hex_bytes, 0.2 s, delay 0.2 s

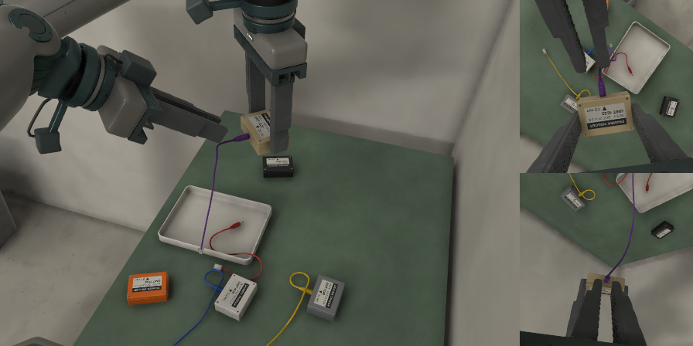R -66 400 493, 68 65 34, -44 0 90, 14. L 10 430 530, 0 100 0, -39 0 92, 70. Camera 758, 0 70 71, 100 0 0

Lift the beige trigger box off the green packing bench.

800800800800800800E448027FC801800800800892
